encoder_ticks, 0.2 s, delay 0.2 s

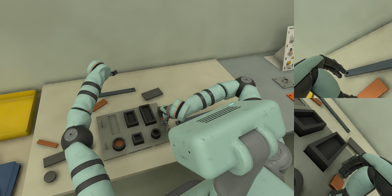R joints 92 60 -78 128 85 -105 132, 490 -124 889, 0 0 -100, 99 -13 0, 38, tips 13 14 105, 18 65 106, 3 64 105. L joints 101 31 -62 47 82 -96 89, 742 134 977, 0 -1 -100, -92 -38 1, 51, tips 12 -7 105, 18 -71 105, 3 -71 105. Torso joints 171. Base. Camera 76 205 1583, 60 -34 -72, -46 -89 3
3098,2731,1166,3504,3010,854,3551,38,13,14,105,18,65,106,3,64,105,3202,2401,1339,2585,2978,956,3056,51,12,-7,105,18,-71,105,3,-71,105,171,0,0,2048

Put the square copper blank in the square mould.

3093,2728,1163,3501,3002,856,3550,38,13,14,105,18,65,106,4,65,106,3202,2400,1339,2583,2977,957,3055,51,12,-7,105,18,-72,105,3,-71,105,171,0,0,2048
